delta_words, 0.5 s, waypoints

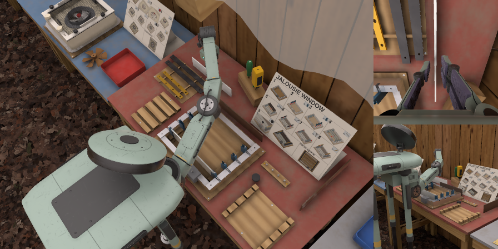R -48 1417 1211, 0 100 0, 77 0 63, 24. Base. Camera 1520, -11 85 52, 99 12 0

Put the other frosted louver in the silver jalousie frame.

R left 4 down 51 away 4 B500500500
